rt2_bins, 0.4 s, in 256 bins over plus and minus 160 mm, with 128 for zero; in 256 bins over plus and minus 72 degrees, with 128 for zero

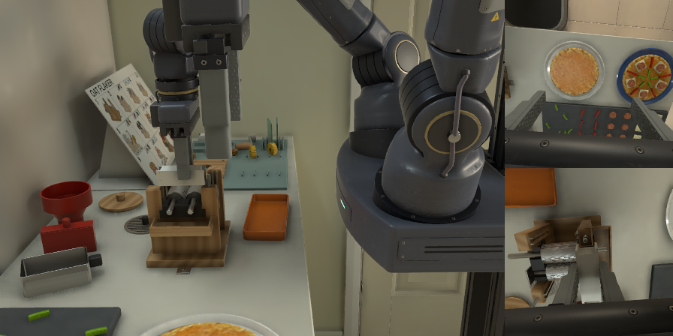R 446 106 1011, -1 0 -100, -1 100 0, 25. L 338 451 1180, 0 0 -100, 0 100 0, 110. Base. Camera 288 909 1304, 5 -94 -34, -100 -4 -4

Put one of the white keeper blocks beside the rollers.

0 129 127 127 128 128 128 204 128 128 128 128 128 128 0 128 128 128
